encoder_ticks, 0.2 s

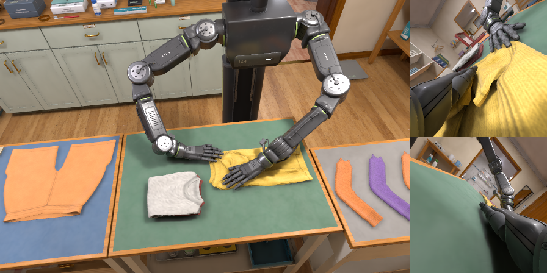R joints 52 68 -86 85 152 -54 -111, 424 -265 759, 4 40 -92, 8 91 40, 25, tips 47 87 63, 22 120 82, 3 129 85, -15 121 82, -34 104 70. L joints 74 9 -107 67 114 -15 -37, 544 -128 771, 8 -27 -96, -30 91 -28, 25, tips 47 -87 62, 22 -120 81, 3 -129 85, -15 -122 82, -33 -103 71. Torso joints 671. Base. Camera 1080 -286 1695, -64 3 -77, 9 99 -4
2637,2818,1069,3016,3779,1430,787,25,47,87,63,22,120,82,3,129,85,-15,121,82,-34,104,70,2886,2154,828,2814,3343,1878,1629,25,47,-87,62,22,-120,81,3,-129,85,-15,-122,82,-33,-103,71,671,0,0,2048

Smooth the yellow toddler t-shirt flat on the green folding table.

2644,2815,1061,3017,3761,1438,802,10,47,87,63,23,120,82,4,116,97,-14,118,86,-34,105,70,2886,2151,829,2809,3344,1874,1628,24,47,-87,62,22,-120,81,4,-129,86,-15,-122,82,-33,-103,72,671,0,0,2048
